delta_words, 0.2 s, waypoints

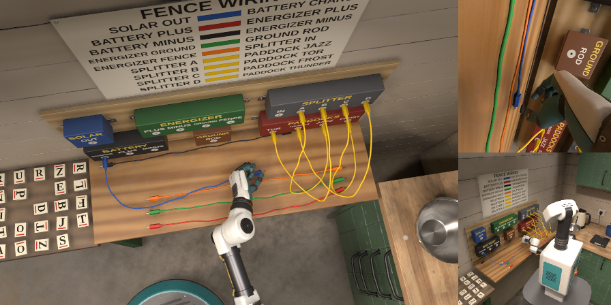R 82 1250 290, 67 47 57, -65 -1 76, 12, tips 15 28 124, 15 66 125, 7 44 75, -10 40 66, -22 39 59. Base. Camera 1293, 0 96 27, 100 0 0

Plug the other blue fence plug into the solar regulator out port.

R down 20 tipaway 0 open 1t500500500i499500500m500500500r500500500l501500500 B500500500
